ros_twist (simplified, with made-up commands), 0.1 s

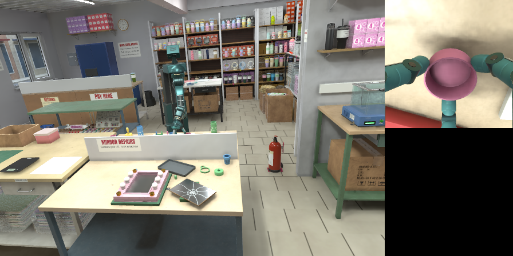R 534 -230 49, 1 0 -100, -51 86 -1, 54, tips 0 -33 152, 31 18 152, -31 18 152. Base. Camera 2325 -854 827, -86 37 -35, 42 90 -9

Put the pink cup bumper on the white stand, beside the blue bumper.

twist: {linear: {x: -0.133, y: 0.154, z: 0.076}, angular: {x: -0.10, y: 0.02, z: 0.13}}
gripper: {position: 0.039}
thumb: {thumb_x: 0.000, thumb_y: 0.000, thumb_z: 0.000}
index: {index_x: 0.000, index_y: 0.000, index_z: 0.000}
middle: {middle_x: 0.000, middle_y: 0.000, middle_z: 0.000}
cmd_vel: {linear: {x: 0.000, y: 0.000}, angular: {z: 0.00}}
